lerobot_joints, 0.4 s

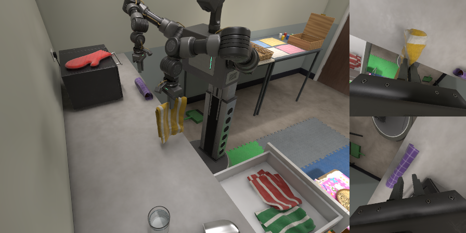R joints 136 52 -127 142 -70 17 50, 356 -334 1112, 0 0 -100, 83 56 0, 24. L joints 124 22 -114 110 -68 27 -5, 487 157 1150, 0 -3 -100, -3 -100 3, 4. Torso joints 807. Camera 987 802 1739, -49 -60 -63, -78 63 0
{"right_j1.pos": 136.2, "right_j2.pos": 52.0, "right_j3.pos": -127.2, "right_j4.pos": 142.4, "right_j5.pos": -69.8, "right_j6.pos": 17.3, "right_j7.pos": 50.2, "right_grip.pos": 22, "left_j1.pos": 124.4, "left_j2.pos": 22.3, "left_j3.pos": -113.8, "left_j4.pos": 110.4, "left_j5.pos": -67.7, "left_j6.pos": 26.5, "left_j7.pos": -4.6, "left_grip.pos": 4, "t1.pos": 807.4}

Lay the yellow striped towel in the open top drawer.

{"right_j1.pos": 136.2, "right_j2.pos": 51.9, "right_j3.pos": -127.2, "right_j4.pos": 142.5, "right_j5.pos": -69.8, "right_j6.pos": 17.3, "right_j7.pos": 50.3, "right_grip.pos": 22, "left_j1.pos": 125.5, "left_j2.pos": 31.9, "left_j3.pos": -114.0, "left_j4.pos": 117.4, "left_j5.pos": -67.4, "left_j6.pos": 25.9, "left_j7.pos": -8.6, "left_grip.pos": 2, "t1.pos": 807.4}
